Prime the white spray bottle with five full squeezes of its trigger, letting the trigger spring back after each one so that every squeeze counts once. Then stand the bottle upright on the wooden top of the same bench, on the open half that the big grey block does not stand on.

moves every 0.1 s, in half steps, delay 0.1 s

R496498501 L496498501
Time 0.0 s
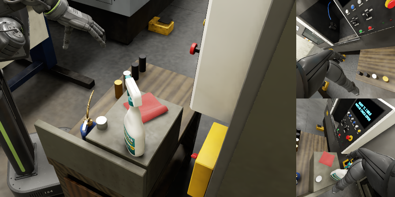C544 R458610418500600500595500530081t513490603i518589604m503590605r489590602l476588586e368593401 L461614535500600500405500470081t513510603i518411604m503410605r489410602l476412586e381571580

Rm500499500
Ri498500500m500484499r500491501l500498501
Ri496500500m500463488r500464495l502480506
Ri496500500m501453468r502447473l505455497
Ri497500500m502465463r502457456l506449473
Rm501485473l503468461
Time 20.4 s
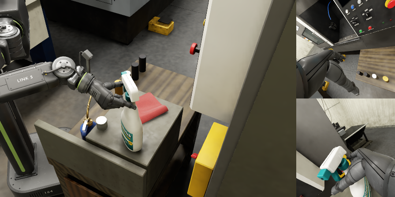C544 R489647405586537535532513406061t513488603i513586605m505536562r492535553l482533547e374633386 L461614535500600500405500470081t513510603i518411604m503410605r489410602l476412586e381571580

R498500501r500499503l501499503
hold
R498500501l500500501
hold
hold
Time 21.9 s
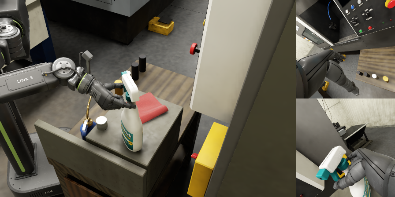C544 R489647405586537535533513406045t513499604i512578605m505536562r492534556l482533550e374633386 L461614535500600500405500470081t513510603i518411604m503410605r489410602l476412586e381571580

R497498497497496499500t500496500i500488500
R498498494495496497500i500490500
R498498494493496498500t500511501i500499500
R499498496493498498500t501526499i501493499m500500498r500500498l501500499
R499498496492498496500t501536497i502483497m500500497l501500498
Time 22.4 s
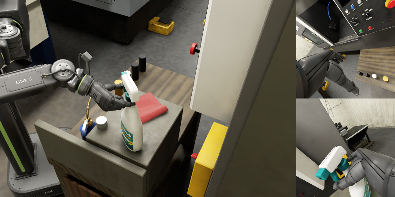C544 R489647404585538537536510407041t513499605i512568606m505536562r492534556l482533550e373633386 L461614535500600500405500470081t513510603i518411604m503410605r489410602l476412586e381571580

R501500496i503476495r500500497
R499498496495498497500t501526495i503471493m500500497l500500498
Rt502524494i504471491r500500498l500500498
Rt502526493m500500497r500500498
Ri503474492r500500498l500501498
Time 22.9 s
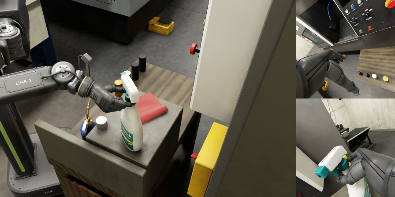C544 R490648403585538537537506407025t512512605i514563605m505536558r492534552l482533547e372633386 L461614535500600500405500470081t513510603i518411604m503410605r489410602l476412586e381571580

Rm500500497r500500498
hold
Rt505526494m500500498r500500498l500501498
hold
hold
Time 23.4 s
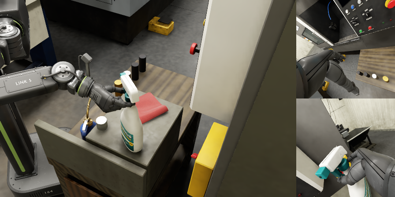C544 R490648403585538536537506407025t511512604i512563605m505537554r492533549l482534544e372633386 L461614535500600500405500470081t513510603i518411604m503410605r489410602l476412586e381571580

Rm500501499r499501499
hold
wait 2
R494494502502500499500t503514498i502486497
R493494504t499500500i500499500
R492494509504502501500t500499500i500501500
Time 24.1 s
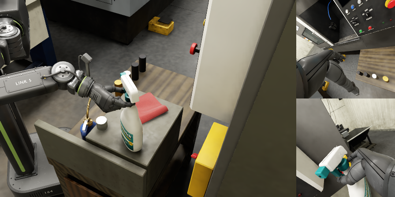C544 R490648403585537537537506407026t511512604i512563605m505537553r491534548l482535543e372633386 L461614535500600500405500470081t513510603i518411604m503410605r489410602l476412586e381571580

R490494514507502502500t501500500i500501500
R490496520508504504500t501504500i501498500
R488496521509504503500t501504500i501497500
R491496516508504504500t503501500i501502500m500499504r500500502l500500501
Rt504495500i501508500m500499506r500499505l501498503
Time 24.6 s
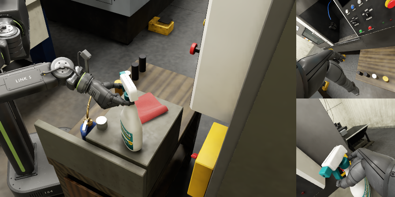C544 R488647406585537536535512407039t509504604i512572605m505537553r491534548l482535543e372633386 L461614535500600500405500470081t513510603i518411604m503410605r489410602l476412586e381571580

Rt505488500i501514499m500499506l500498504
R495498504t502485499i501518497m500500505l500499502
Rt500490499i500512497r500500502l500500501
Ri499503499m500500502r500500502l500500501
Rt499500500i499498501
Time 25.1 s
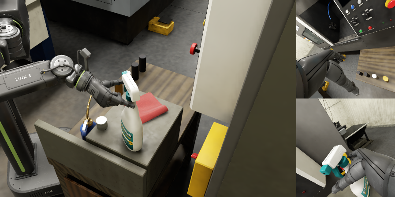C544 R488647407585537537534513407062t513489603i513592603m505536561r491533553l482533547e373633386 L461614535500600500405500470081t513510603i518411604m503410605r489410602l476412586e381571580

Ri500497501m500500501l500500501
Rr500501501l501500501
Rl501500501
R498500501l500500501
Rl500500502
hold
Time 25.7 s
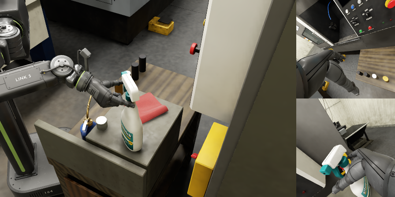C544 R488647407585538536534514407060t512489603i513589604m505536562r492534555l482533549e373633386 L461614535500600500405500470081t513510603i518411604m503410605r489410602l476412586e381571580

hold
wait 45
Ri500498501
Rt500506501i500488502
R497498503499500498500t500511501i500483501
Rt500512501
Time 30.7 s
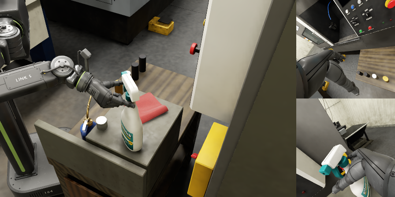C544 R488647407585538536534514407057t512491604i513585605m505536562r492534555l482533550e373633386 L461614535500600500405500470081t513510603i518411604m503410605r489410602l476412586e381571580

Rt500512500i500498500
R498498501497498499500t500512500i500505500
R497498499495496497500t500512500
R499498496492496496500t500511500
R498498494492498496500t500504500i500492501l500500499
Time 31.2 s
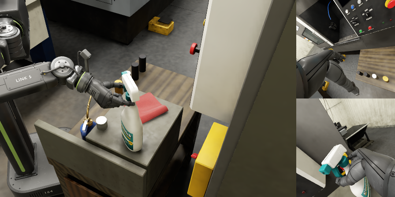C544 R488647407585537537535512407037t512508605i513579605m505536562r492534555l482533550e372633386 L461614535500600500405500470081t513510603i518411604m503410605r489410602l476412586e381571580

R500500494492498496500t501512498i501480500m500500498r500500498l500500498
R500500494493498498500t501522496i502470498m500500497l501500498
Rt501527494i502473497r500500498l501500498
R498496501497498499500t502529493i502475496m500500497r500500498l501500498
Rt502527492i502474494r500500498
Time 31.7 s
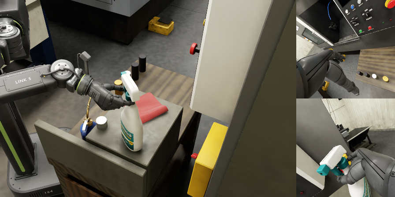C544 R489648405585537536537506407024t512516604i513569606m505536560r492534553l482533548e372633386 L461614535500600500405500470081t513510603i518411604m503410605r489410602l476412586e381571579

Ri503473493m500500497r500500498l500500498
Rr500500498l500500498
Rt504526492m500500497r500500498
hold
Rm500500498r500500498l500501498
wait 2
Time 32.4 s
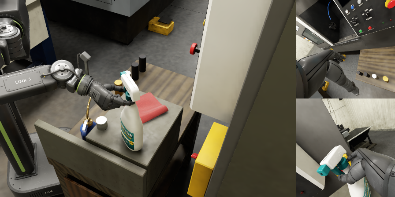C544 R489648405585537537537506407023t511517604i513568605m505536554r492534549l482534544e372633386 L461614535500600500405500470081t513510603i518411604m503410605r489410602l476412586e381571580

Rm500501499r500501499l500501499
hold
R494494502
hold
Rt505526492r500501499
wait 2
R495494504t502514497i501486498
R495494504502502499500t499500500i500500501r500499500
R494494506504502501500t500499500i500501500
R494496508505504503500t501500500i501500500
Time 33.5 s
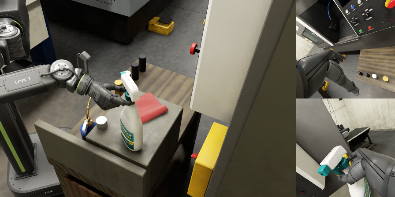C544 R488647406585537537537506407026t510515604i512570606m505537553r492535547l482535543e372633386 L461614535500600500405500470081t513510603i518411604m503410605r489410602l476412586e381571580

R492498509508504504500t501503500i501497500
R493498511508504504500i501497500
R494502506503502501500t502495499i502502500m500499503r500500503l500500502
R496506506496498499500t502488499i501508500m500500505r500499503l500499503
R496514501488494496500t503481499i501513498m500500505r500499506l500498505
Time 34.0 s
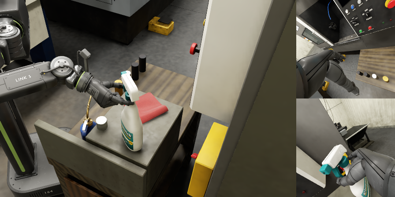C544 R488647407585537536535511407037t511508604i513578605m505537554r492534548l482535543e372633386 L461614535500600500405500470081t513510603i518411604m503410605r489410602l476412586e381571580

R498518501485492492500t501484499m500500505
R500520494485494494500t501492499i500504499m500500504l500500502
R503516489488496496500m500500503r500500502l501500501
R503510484m500500502l501500502
R504504486
